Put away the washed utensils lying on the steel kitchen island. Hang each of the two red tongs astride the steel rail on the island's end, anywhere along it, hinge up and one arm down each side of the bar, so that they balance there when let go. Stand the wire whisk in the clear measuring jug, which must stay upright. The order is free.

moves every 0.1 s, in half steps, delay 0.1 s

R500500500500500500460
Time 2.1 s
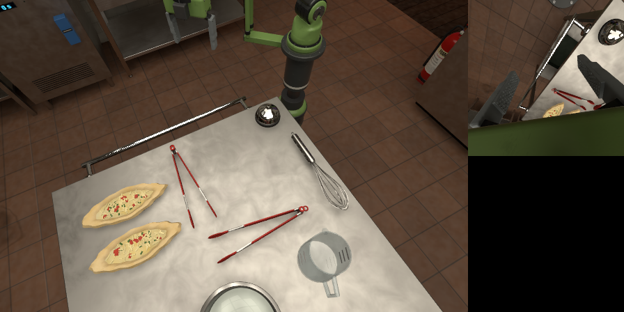C561 R466627413500600500595500468104

R490514482496496501460
R472534457492490501460
R463550437485482501500
R462550435480476503460
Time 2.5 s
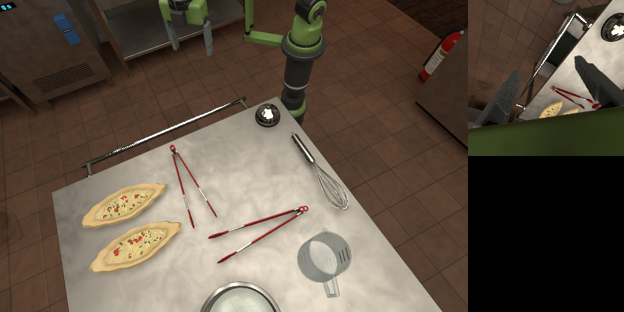C561 R463632408500600497596499472088

R465546436474472505467
R465544436474472505500
R468544437474472505500
R468544437474472505500
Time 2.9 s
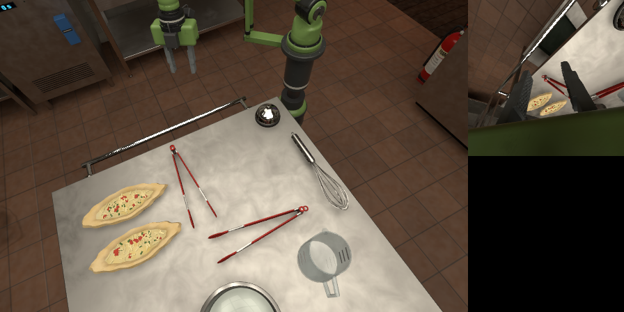C561 R456641395500598481600498491048

R470544438472470505500
R470544438474470505500
R473544440474472505500
R474544439474472505500
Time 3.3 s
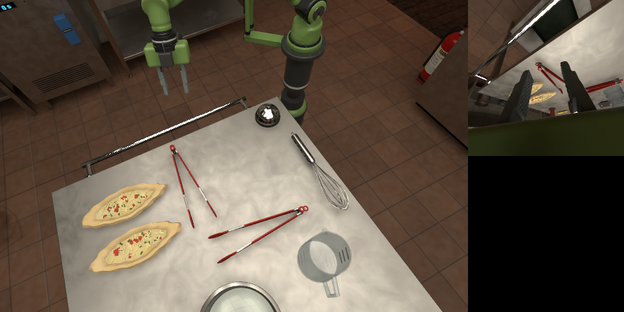C561 R450650383503593464599501511048

R474546439474472505500
R477546440474472505500
R479548440474470505500
R483548440474470505500
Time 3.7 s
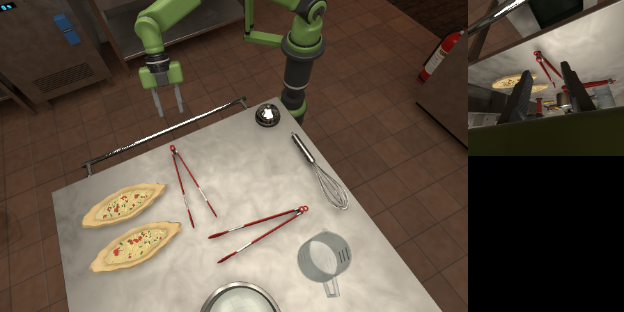C561 R445660369510585448594509532048

R487552439478476503500
R493558439482482502500
R498548452488488502500
R500524475
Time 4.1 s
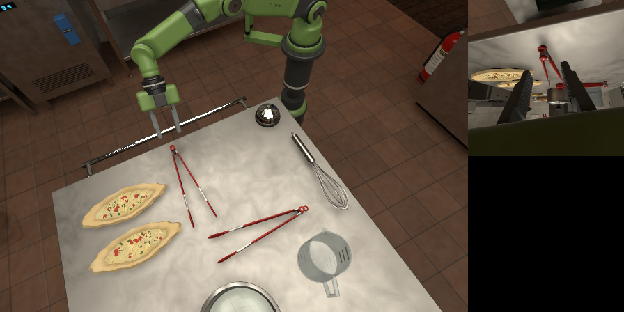C561 R443670358516579440589514543048

hold
hold
R502504499
R505526483
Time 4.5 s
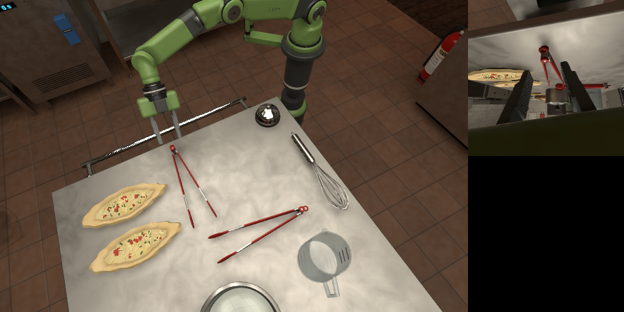C561 R443671357516578439588516544048

R510546469
R513552464
R510540469
R504524482
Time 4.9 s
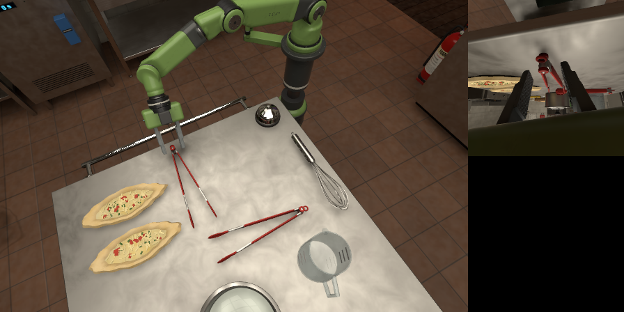C561 R445679351516578440588516544048

hold
hold
hold
R500500500500500500460
R500500500500500500460
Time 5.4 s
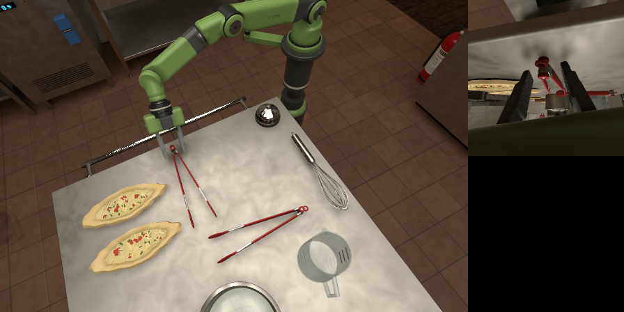C561 R446682350516578439588516544048

R500500500500500500460
R500500500500500500463
hold
hold
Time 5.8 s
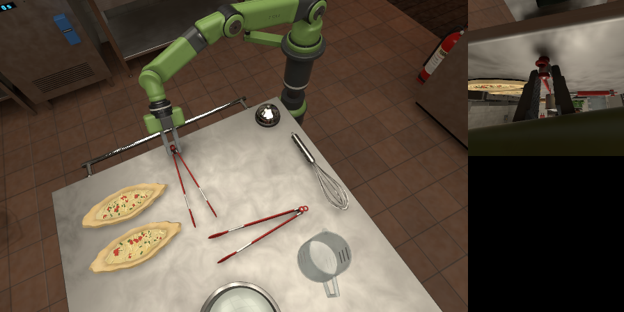C561 R446682350516578439588516544019

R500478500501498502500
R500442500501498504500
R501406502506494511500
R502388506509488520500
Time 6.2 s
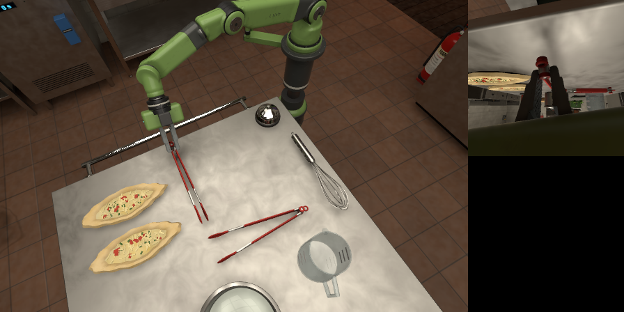C561 R446672350515580441587518546016

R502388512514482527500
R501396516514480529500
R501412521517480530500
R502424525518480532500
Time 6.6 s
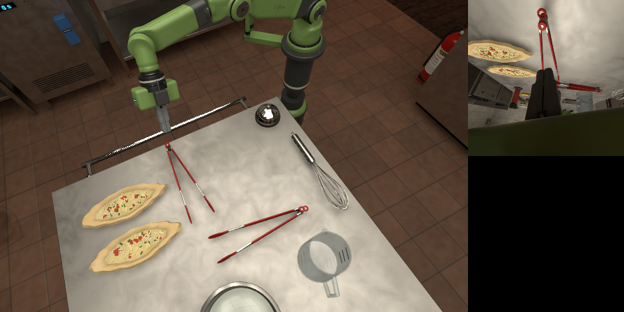C561 R446653352507586450577527558000

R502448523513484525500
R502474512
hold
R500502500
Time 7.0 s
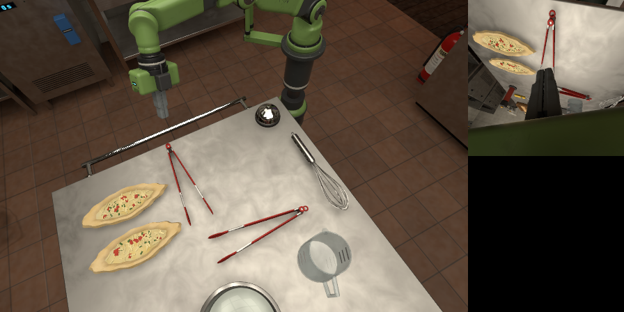C561 R446644356499590457567533566000

R494508506497502497533
R479526518492506488500
R467548528486510479500
R470564523483512474500
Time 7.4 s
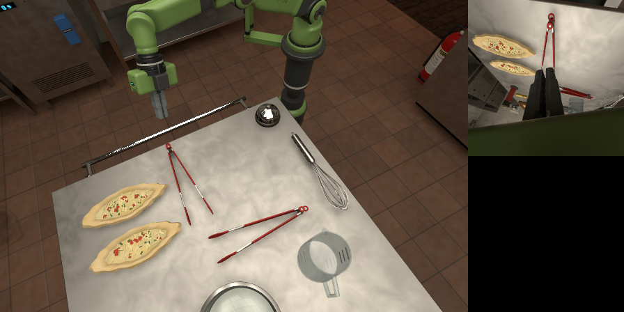C561 R444647358502589454571532563010

R481570513479514471500
R488572502479516471500
R495574498480516473500
R499576492483514474500
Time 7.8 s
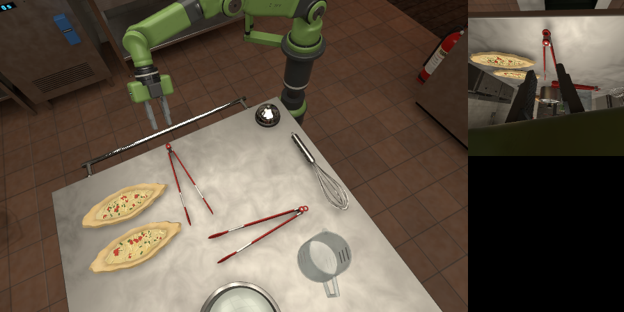C561 R440661360513580441582525552033

R501566491486510479500
R501538496
hold
R500500500
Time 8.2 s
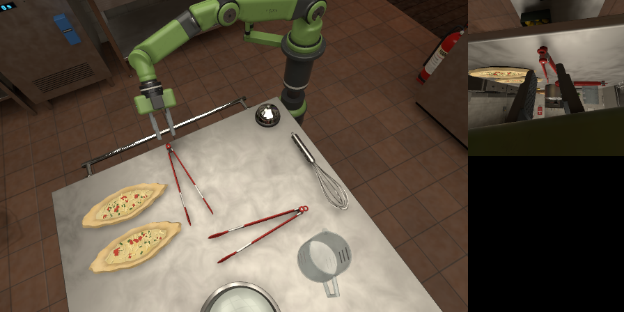C561 R440672359519573434587519545033

hold
R501502497
R504514486
R507530472
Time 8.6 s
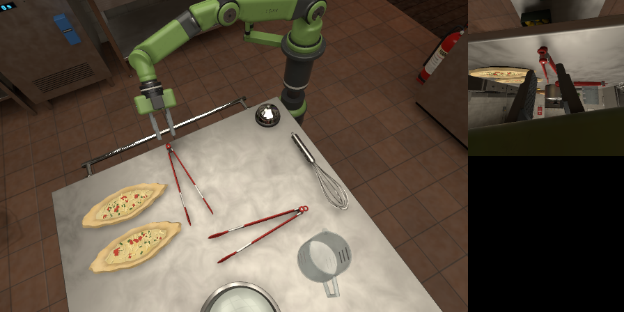C561 R440672359518573434587519545033

R509538465
R510538467
R507530472
R507524477
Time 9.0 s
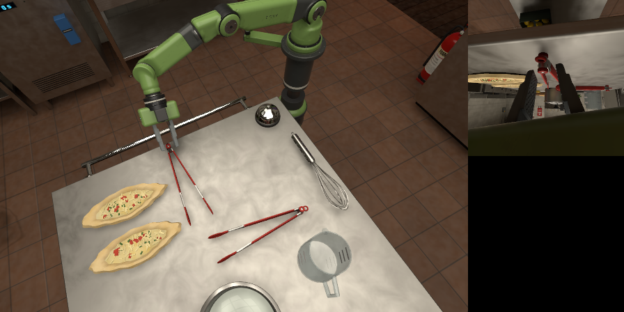C561 R442679352519573435587519546033

R504516486
R502506493498500501500
hold
hold
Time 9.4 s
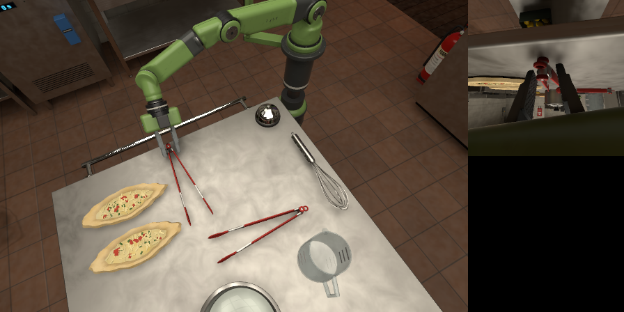C561 R443682350518573434587519545033

hold
R498500501500500500467
hold
hold
hold
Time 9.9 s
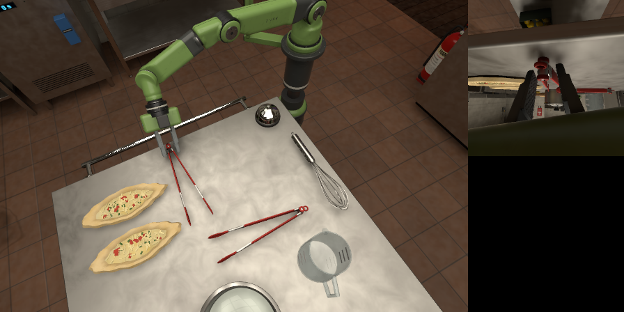C561 R443682350518573434587519545031

hold
hold
hold
hold
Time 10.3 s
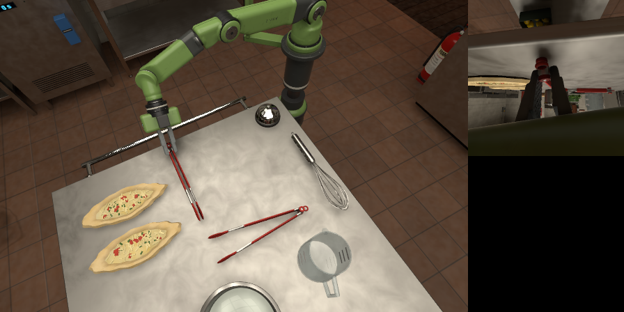C561 R443682350518573434587519545016

R500486500
R500450500501498504500
R501412502505494509500
R502390506508490516500
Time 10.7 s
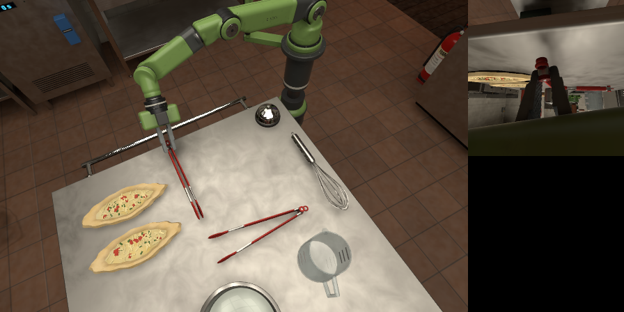C561 R443676350518574435586520546016

R504390511512484523500
R505396515514482529500
R507408521515480531500
R507420525515480531500
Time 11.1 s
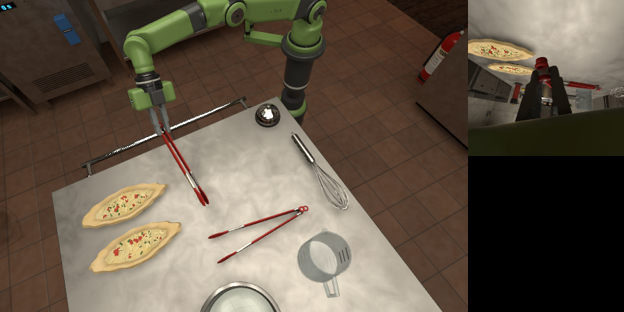C561 R443655353510582444576529558016

R509430531517480530500
R508436535517480530500
R511436538517480530500
R510438541517480530500
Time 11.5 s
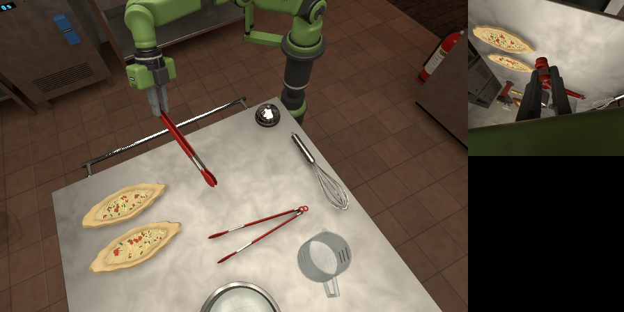C561 R445641359499590456560536572016

R510438541515480531500
R509438544515480531500
R509442544517480530500
R508444542517480530500
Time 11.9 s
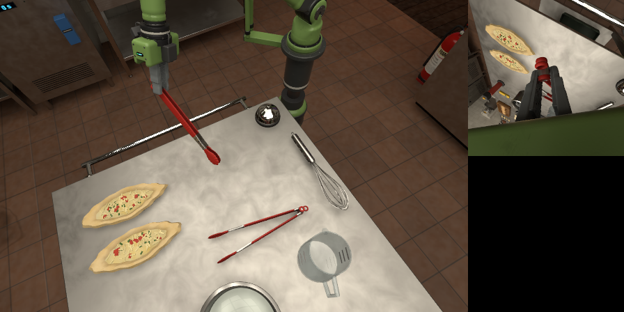C561 R447629368484592465540538583016

R508446542517480530500
R506448542515480531500
R507454544518480532500
R506464542517480530500
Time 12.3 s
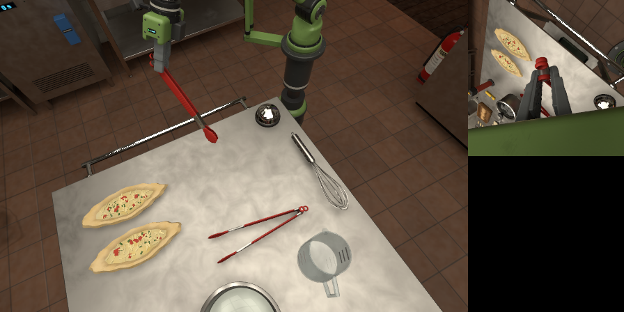C561 R448618376468591473520535592016

R507474540517480530500
R505486539517480530500
R504496537517480530500
R503508533517480530500
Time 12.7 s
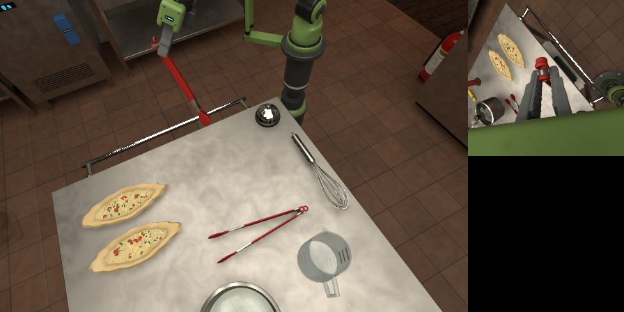C561 R449614385450584478498523597016

R502514529517480530500
R500518523517480530500
R498520518517480530500
R496524512517480530500
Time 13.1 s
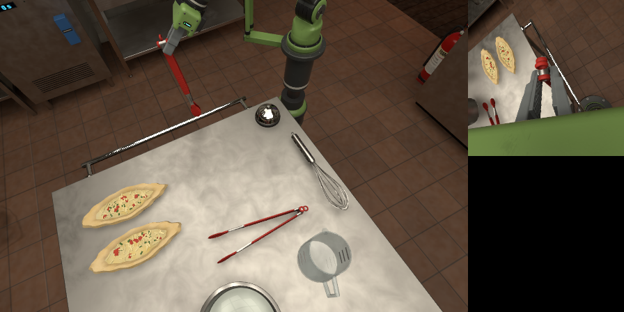C561 R449617390438576480482511598016

R496522508514482527500
R499512503507490514500
hold
hold
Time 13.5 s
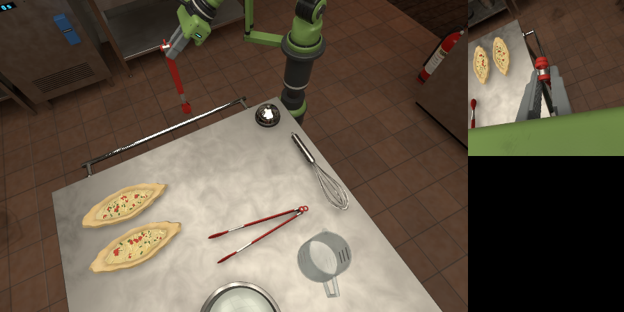C561 R449620391429567479472500596016

R500500500500500500500
hold
R500500500500500500508
hold
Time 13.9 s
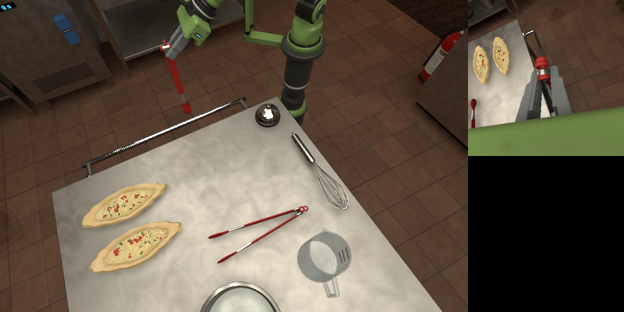C561 R449620391429567479472500596016

hold
R501500502501500502504
hold
R500500500500500500500
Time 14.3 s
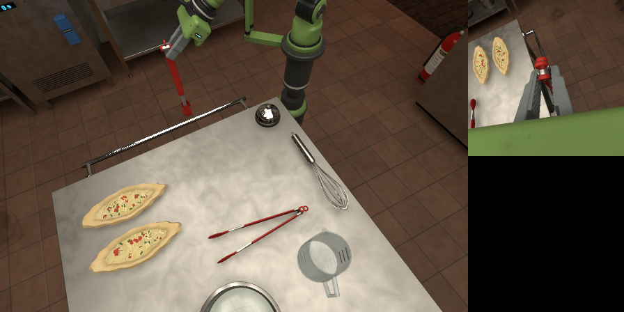C561 R449620391429567479472500596018

hold
hold
hold
hold
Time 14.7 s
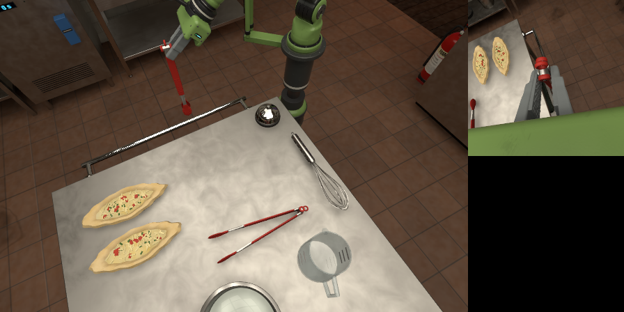C561 R449620391429567479472500596017

hold
R503514497500490500500
R504530494500482500500
R504538494500482500500
R503536497500488500500
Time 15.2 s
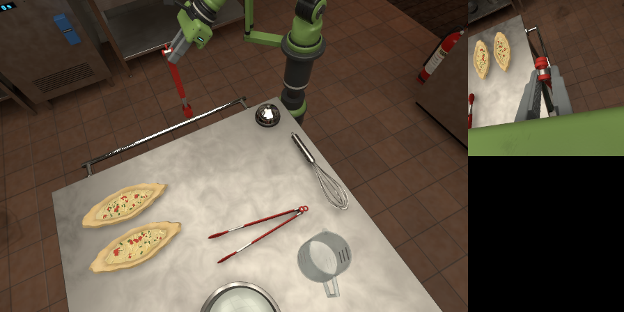C561 R449624390431567474464500593017

R502538499
R500540500
R500546500
R500552500
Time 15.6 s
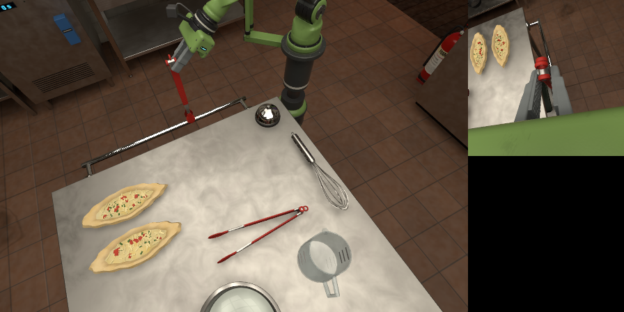C561 R449632390432567471461500592017

R500564500
R500574500
R503580501
R503582501
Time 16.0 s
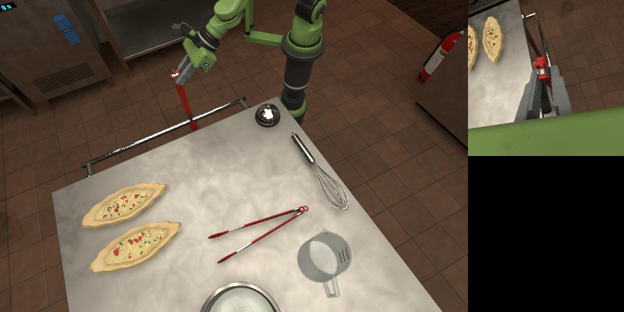C561 R449645390432567471461500592017

R502584499
R500586500
R500578500
R500566500
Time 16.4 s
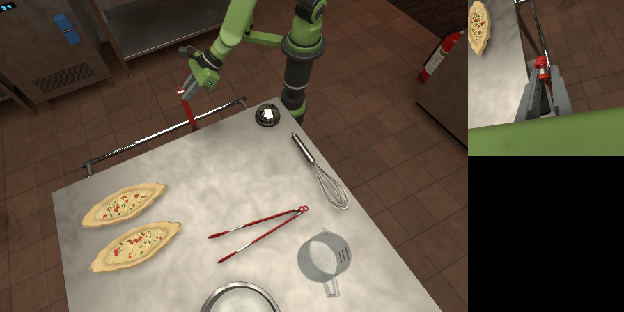C561 R449662390432567471461500592018

R500542500
R502520499
hold
hold
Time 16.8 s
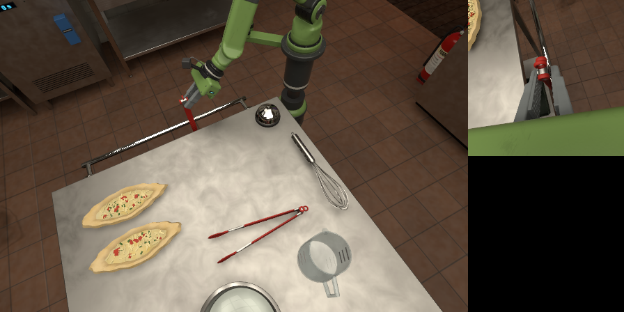C561 R449670390431567471461500592018

R500500500499500498509
hold
R498500501500500500500
R498512501501500502506
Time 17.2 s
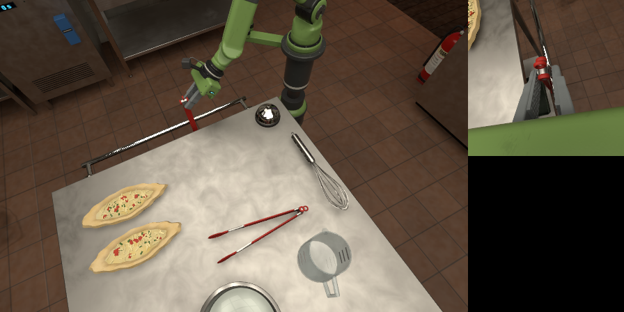C561 R449670390432568471461500592021

R499534503501502502500
R501550502500504500500
R501550502500506500500
R501544502
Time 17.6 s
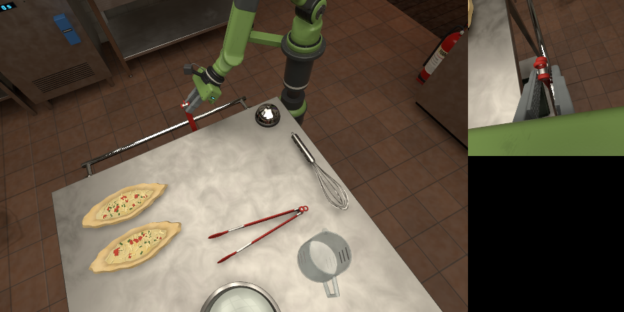C561 R449677390431567472463500593020

R501536502
R501524502
R501512502
hold
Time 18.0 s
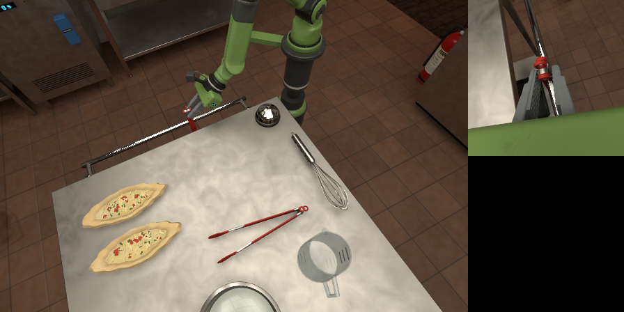C561 R449683390431567473464500593021

hold
R501502502499502498527
hold
hold
hold
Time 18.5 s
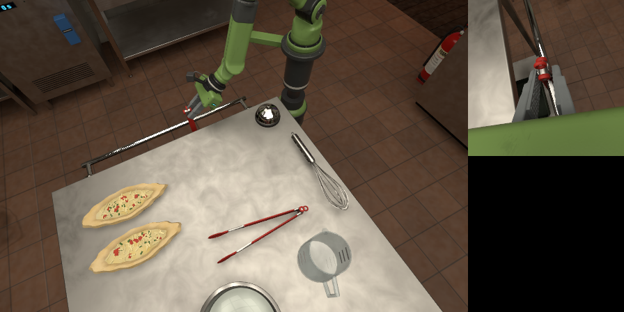C561 R449683391431567473465501593024

hold
hold
R504494499
R523472494
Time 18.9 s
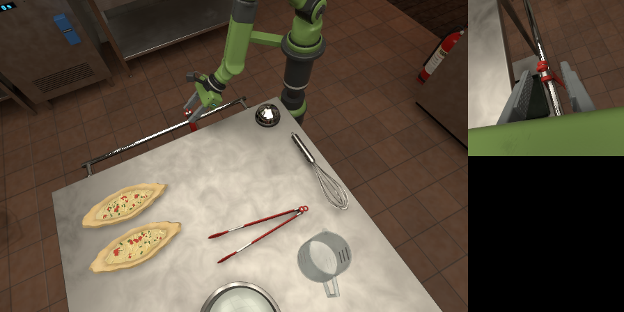C561 R449683391431567473465501594048

R547450488
R571444479499506496500
R582452474497514491500
R581466472495522485500
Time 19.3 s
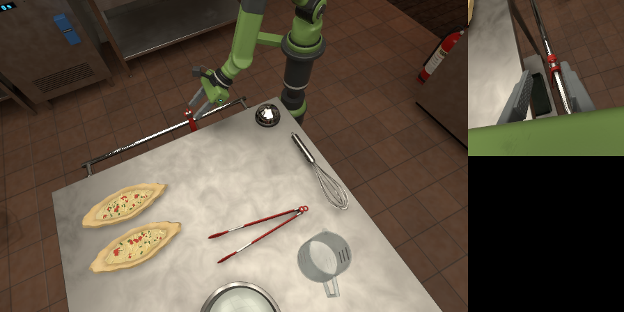C561 R457675389431567474466501594048

R571476478493528479500
R565484480490532476500
R562486478490534476500
R564488478490534476500
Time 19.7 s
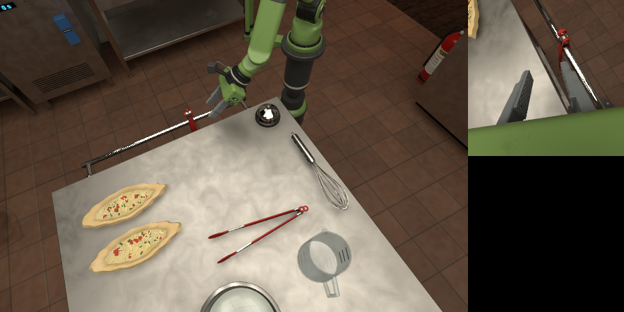C561 R472670384436575482484509598048

R564490478490534476500
R566492477489534474500
R566492477491534474500
R568492476491534474500
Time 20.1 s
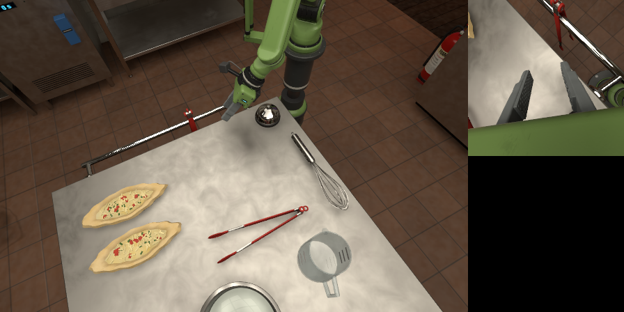C561 R487667378447584491512518598048

R567494474490534476500
R567494474490534476500
R567494474490534476500
R569496472489534474500
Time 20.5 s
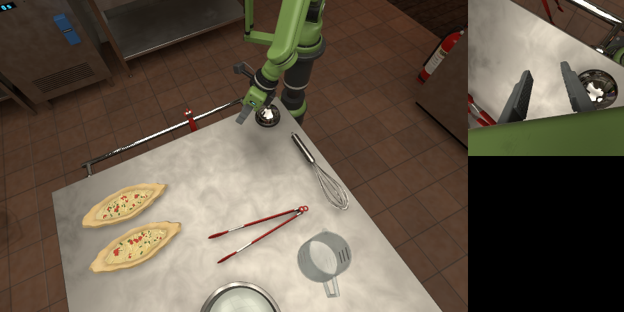C561 R499666374459591496535520592048

R567498473489534474500
R567498473491532475500
R569498472491534475500
R568498470490532476500
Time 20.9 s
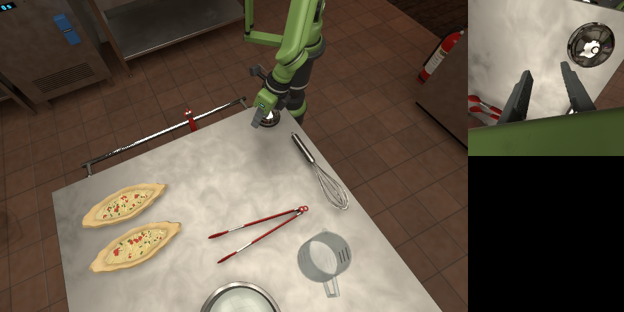C561 R512665369474597497558518579048

R565500469490534476500
R567500468490534476500
R567502468490534476500
R569506467490532476500
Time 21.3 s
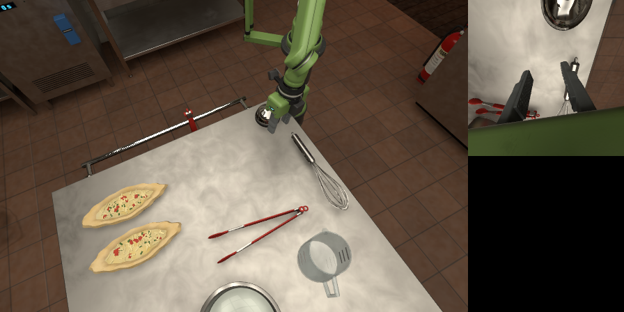C561 R526665362489599495578512562048

R570514465490530476500
R572528462491526480500
R566538464493520486500
R543530477
